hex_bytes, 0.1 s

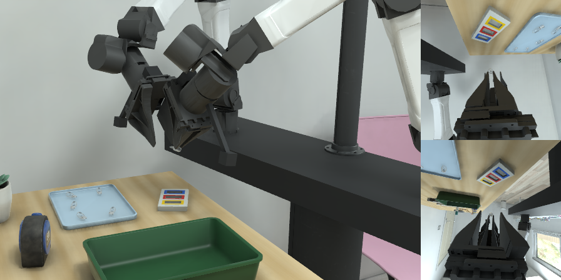R -94 276 1037, 48 61 -63, 79 0 61, 40. L -55 273 992, -49 61 62, -79 0 -62, 9. Camera 1197, 0 26 97, 100 -1 0

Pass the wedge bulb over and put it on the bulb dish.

7E38018217FC7FF7F69C5800800800800800800EC4
